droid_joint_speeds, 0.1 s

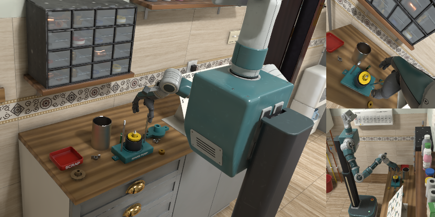R joints 27 37 -36 117 22 -85 44, 524 -130 1043, 1 0 -100, 100 1 1, 73, tips 15 3 124, 24 90 125, 6 91 126, -10 40 66, -21 39 59. Torso joints 869. Base. Camera -348 691 1721, 60 -65 -47, -67 -73 15

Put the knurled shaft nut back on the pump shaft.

[-0.44, 0.66, 0.45, 0.42, 0.40, 0.22, -0.01, 0.47, 0.000, 0.032, 0.000, 0.000, -0.039, 0.000, 0.000, -0.035, 0.000, 0.000, 0.000, 0.000, 0.000, 0.000, 0.000, -0.001, 0.000, 0.000, 0.00]
